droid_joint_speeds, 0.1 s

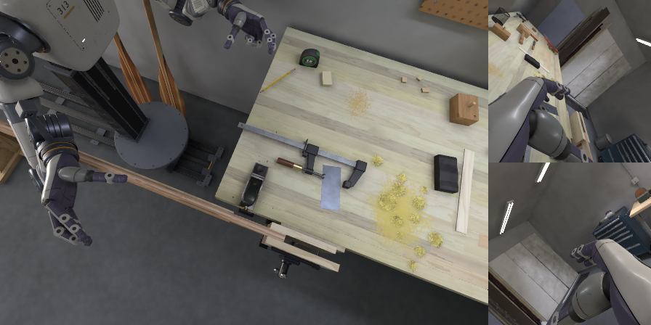R joints 14 38 18 141 -8 -76 109, 496 -444 391, 100 1 -3, 1 -97 25, 96, tips 15 -12 123, 21 106 124, 4 106 125, -13 107 122, -28 104 102. L joints 25 19 -12 119 44 -47 80, 589 72 279, 28 -96 -4, -96 -28 -2, 96, tips 15 12 123, 23 -106 124, 6 -106 125, -10 -40 68, -21 -38 62. Torso joints 737. Base. Camera 750 -418 862, -9 28 -95, 94 35 1

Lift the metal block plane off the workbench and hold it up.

[0.00, 0.00, 0.00, 0.00, 0.00, 0.00, 0.00, 0.05, 0.000, 0.000, 0.000, -0.020, 0.000, 0.000, 0.000, -0.212, -0.075, 0.000, -0.210, -0.030, 0.010, -0.120, 0.035, 0.00, 0.00, 0.00, 0.00, 0.00, 0.00, 0.00, 0.00, 0.000, 0.000, 0.000, 0.000, 0.000, 0.000, 0.000, 0.000, 0.000, 0.000, 0.000, 0.000, 0.000, 0.000, 0.000, 0.000, 0.000, 0.000, 0.00]
